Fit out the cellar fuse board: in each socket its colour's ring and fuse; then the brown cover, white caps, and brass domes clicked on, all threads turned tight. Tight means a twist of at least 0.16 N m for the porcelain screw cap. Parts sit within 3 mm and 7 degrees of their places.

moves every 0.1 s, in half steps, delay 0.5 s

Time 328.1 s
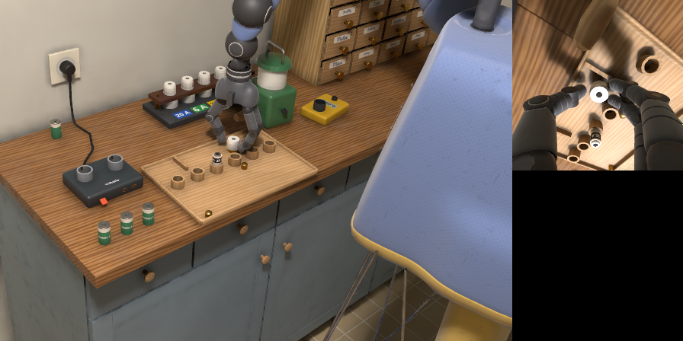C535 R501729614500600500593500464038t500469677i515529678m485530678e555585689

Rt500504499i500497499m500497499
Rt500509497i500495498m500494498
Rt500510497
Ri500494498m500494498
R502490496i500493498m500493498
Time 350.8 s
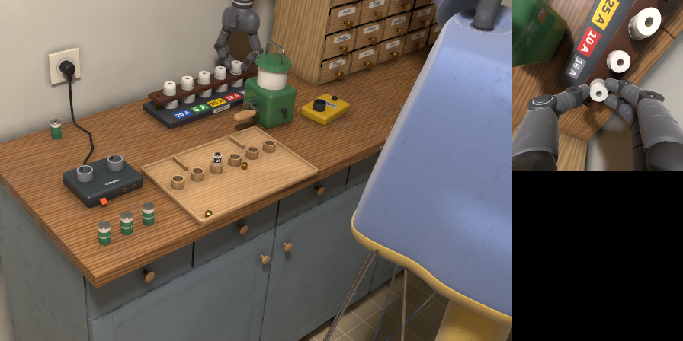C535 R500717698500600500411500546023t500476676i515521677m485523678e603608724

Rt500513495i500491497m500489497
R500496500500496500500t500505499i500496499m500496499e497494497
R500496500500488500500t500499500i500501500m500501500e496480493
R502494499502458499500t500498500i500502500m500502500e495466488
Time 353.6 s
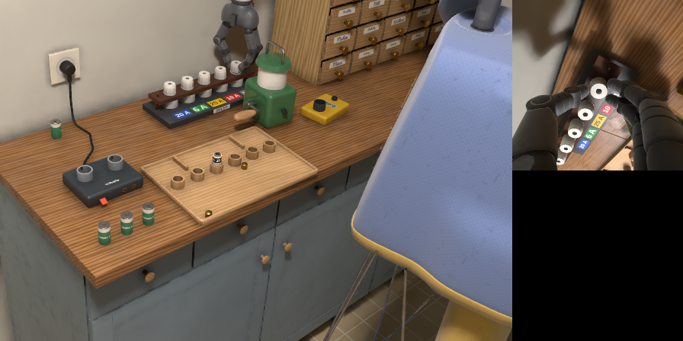C535 R499715699500600500594500467030t500473676i515526678m485526678e600584714

R502498496501396502500
R502502496500394500500e486478480
R502504496502394499500
R502504496502398499500
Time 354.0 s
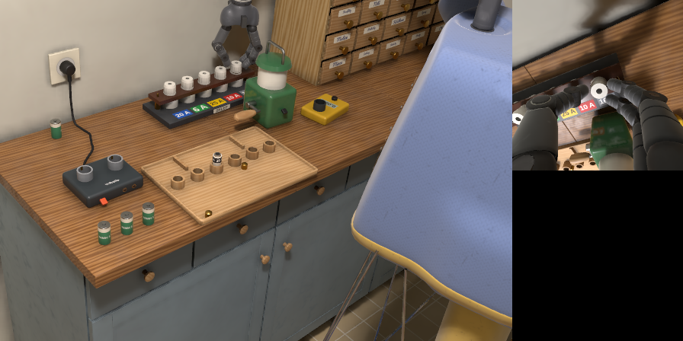C535 R499715699500600500592500539030t500473676i515526678m485526678e598579710

R503504497500402500500
R502502499500432500500e494502499
R502500499500470500500
hold
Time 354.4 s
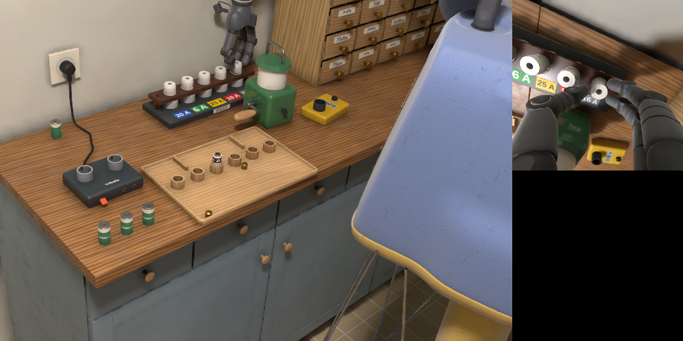C535 R499715699500600500541500591030t500473676i515526678m485526678e596573706

hold
R501496494501508502500t500502500i500498500m500497500e503514510
R501496494501516502500t500505500i500495500m500495500e506526521
R500498497500532500500m500495500e515550537
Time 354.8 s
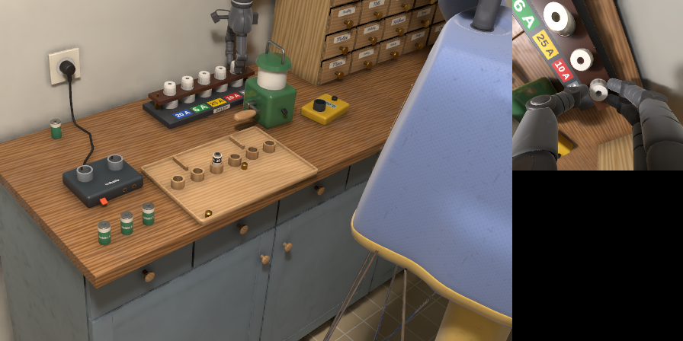C535 R500717699500600500477500597030t500473676i515526678m485526678e594569703

R499498498500550500500t500501500i500499500m500500499e518572550
R499500498500572500500t500506498i500497499m500494498e517576549
R499498498500592500500t500512495i500492497m500489496
R499498498500600500500t500518493i500488496m500485495
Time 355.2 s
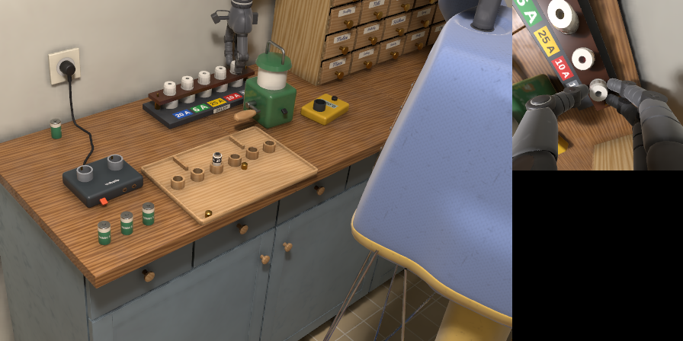C535 R500717698500600500476500597029t500473676i515525678m485525678e594570704

R499496498500602500500m500487496e503530516
R499496498500602500500m500486496
R499496498500600500500
R502496499498600501500e503528513
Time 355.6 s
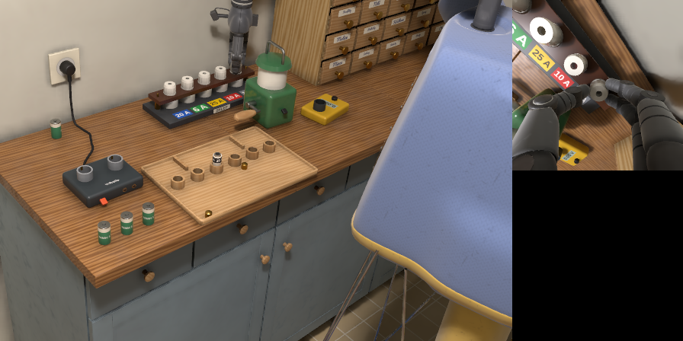C535 R499717698500600501510499599025t500476677i515523678m485524678e598582712

R502496499498602501500i500488496
R502498499500602500500
R502498499500602500500e500526510
R500496497500600500500
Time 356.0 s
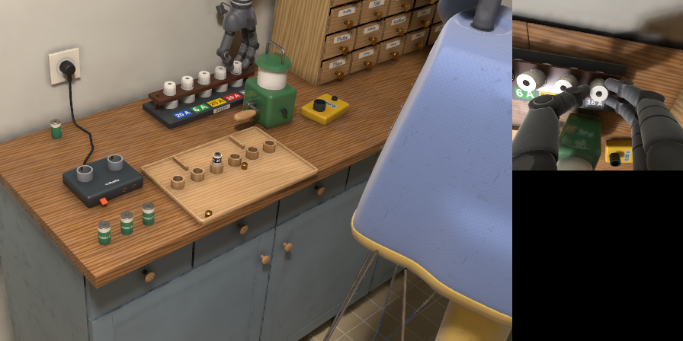C535 R499717699500600501574499567023t500477676i515521677m485523678e599588716

R500496497500600500500
R502498499500602500500e503524510
R502496499500602500500
R500496497500602500500
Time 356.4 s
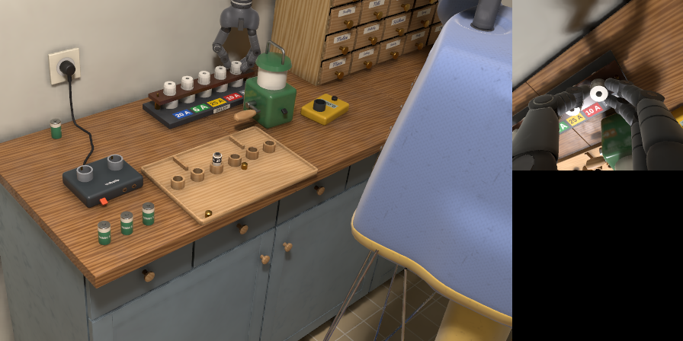C535 R499717699500600500600500501023t500477676i515521677m485523678e601594718

R500498497498600501500e503526510
R500496497500600500500
R500496497500602500500
R500498497500602500500e505524509
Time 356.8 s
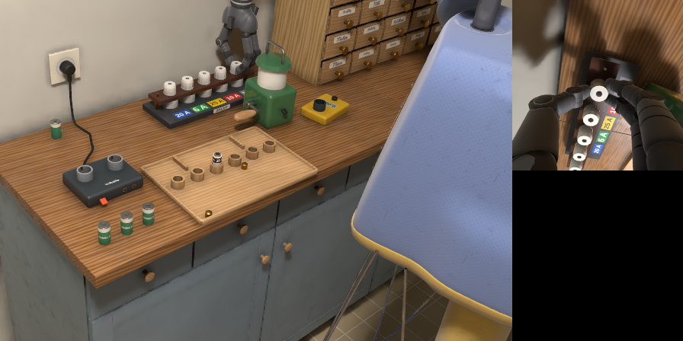C535 R499717700500600500575500434023t500477676i515521677m485523678e601598720

R500496497501602502500
R500496497500602500500e502518506
R500498497500602500500
R500498497500602500500
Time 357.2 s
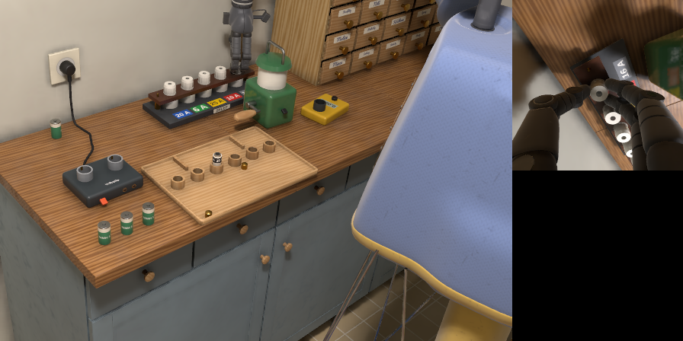C535 R500717700500600500512500401023t500477676i515521678m485523678e602602722

R499498496500600500500e498516504
R499498496500594500500e496486495
R497498497500584500500e493458485
R499498498502560499500e491462486
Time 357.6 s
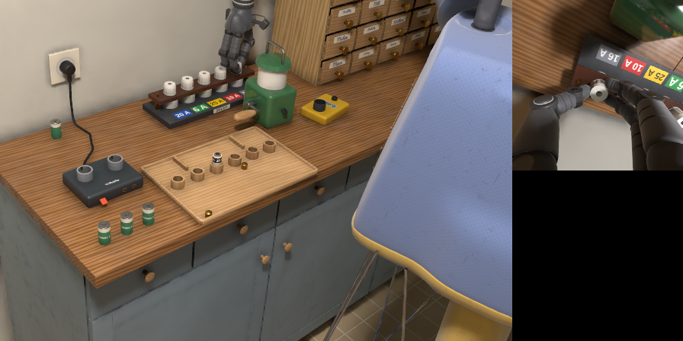C535 R500718699500600500435500424023t500477676i515521678m485523678e603607724

R500496497500534500500
R500496500500518500500i500491497m500486495
R500496500500514500500
R500496500500514500500
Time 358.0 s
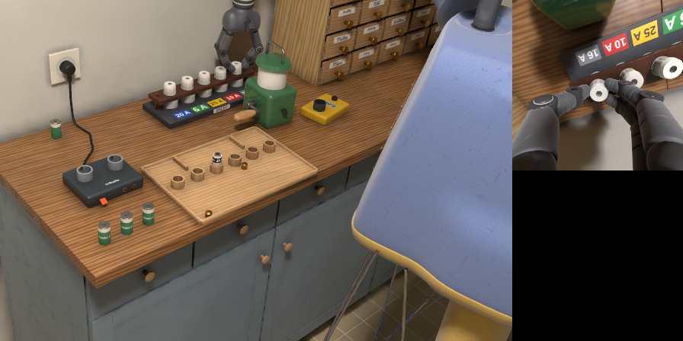C535 R500718699499600500403499476023t500477676i515521677m485523678e603607724

R500496497500496500500
hold
hold
hold
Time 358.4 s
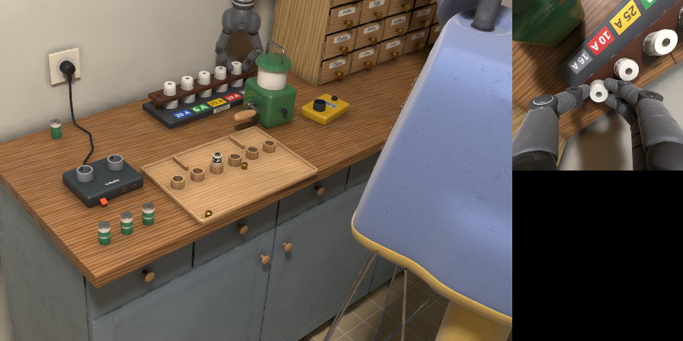C535 R500718698500600500400500505022t500477676i515519677m485523678e603603722

R502496499
hold
R502496499500504500500e496490495
R502496499500506500500e496480493
